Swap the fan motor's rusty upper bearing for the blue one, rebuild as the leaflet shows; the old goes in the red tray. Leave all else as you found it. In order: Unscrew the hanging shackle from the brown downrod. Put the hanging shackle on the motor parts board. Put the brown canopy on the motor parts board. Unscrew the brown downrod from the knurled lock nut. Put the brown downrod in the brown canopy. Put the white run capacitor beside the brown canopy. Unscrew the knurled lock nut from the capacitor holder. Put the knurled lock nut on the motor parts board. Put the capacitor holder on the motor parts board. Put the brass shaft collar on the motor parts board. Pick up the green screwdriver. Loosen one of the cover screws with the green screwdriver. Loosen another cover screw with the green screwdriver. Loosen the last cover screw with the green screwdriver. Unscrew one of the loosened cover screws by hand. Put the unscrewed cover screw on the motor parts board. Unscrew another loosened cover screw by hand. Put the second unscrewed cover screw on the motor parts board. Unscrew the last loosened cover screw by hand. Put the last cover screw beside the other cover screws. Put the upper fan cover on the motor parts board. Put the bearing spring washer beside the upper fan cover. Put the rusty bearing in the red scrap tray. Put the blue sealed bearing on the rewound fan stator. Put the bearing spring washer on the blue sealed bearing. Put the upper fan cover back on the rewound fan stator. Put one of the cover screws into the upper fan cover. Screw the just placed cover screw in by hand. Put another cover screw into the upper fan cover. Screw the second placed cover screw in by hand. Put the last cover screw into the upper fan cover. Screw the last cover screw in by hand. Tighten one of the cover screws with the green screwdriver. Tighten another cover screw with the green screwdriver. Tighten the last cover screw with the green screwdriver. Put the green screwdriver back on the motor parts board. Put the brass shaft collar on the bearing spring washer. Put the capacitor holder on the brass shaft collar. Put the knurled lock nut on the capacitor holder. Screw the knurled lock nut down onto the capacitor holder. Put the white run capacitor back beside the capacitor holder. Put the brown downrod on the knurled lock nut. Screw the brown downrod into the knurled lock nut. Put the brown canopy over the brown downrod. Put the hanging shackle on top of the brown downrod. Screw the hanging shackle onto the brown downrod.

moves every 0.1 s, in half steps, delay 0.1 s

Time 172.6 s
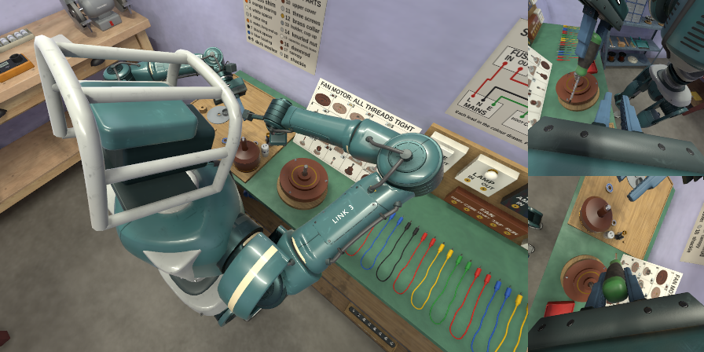C559 R512652389508587548515451586029e555579311 L480651401532556423407501462016e391626425

R523514508488574507500 L481526524529546507500
R523514506488574507500 L483526523528546506500
R522514507490574507500 L484524525529546503500
R520514508491572509500 L483524527530546500500
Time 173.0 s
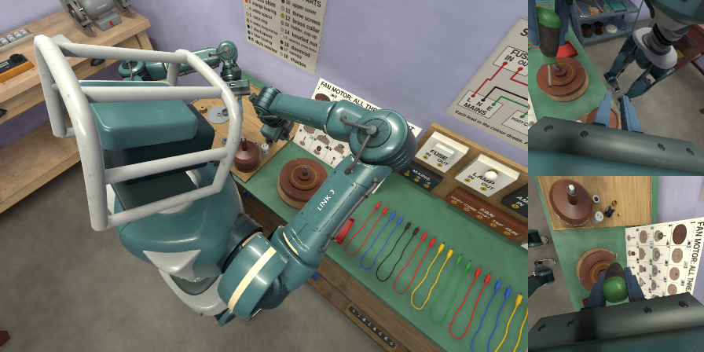C559 R517656391527592527566462564029e546579320 L475657407501574433400501500016e402624428

R517514507492572511500 L483524527530546497500
R517514507493574513500 L485524528528544494500
R515514508495572512500e481514528 L487522527528544492500e513490502
R515514508498572513500 L488522529527546490500e510490502
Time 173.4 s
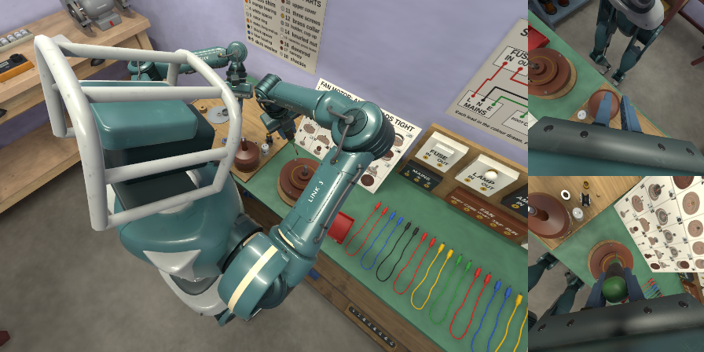C559 R521659392527596507594472521029e542582327 L472662413484587453406501533016e407623429

R514512509499572512500 L488522529527546488500e500494500
R515514510502574512500 L491522530526544484500e490498498
R513514511502574512500 L491522530523544483500
R513512511504572512500 L493522529522544482500
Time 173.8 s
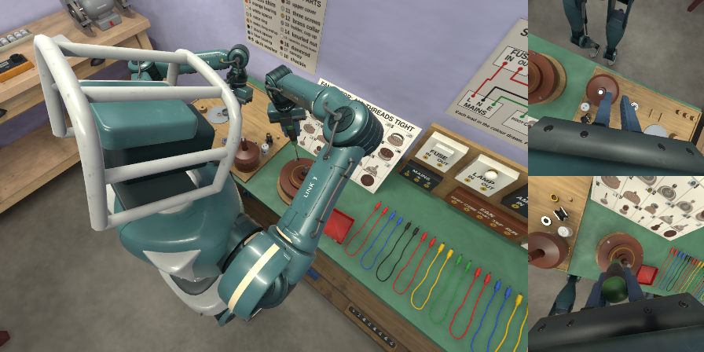C559 R524662394519598495595480475029e541587331 L470667419482595474419501559016e405622429

R513512511506572511500 L494520528521544480500
R514512513507574510500 L494520528520544478500
R513514516509572509500 L495520525517544477500
R514514518511574508500 L498516522514540479500
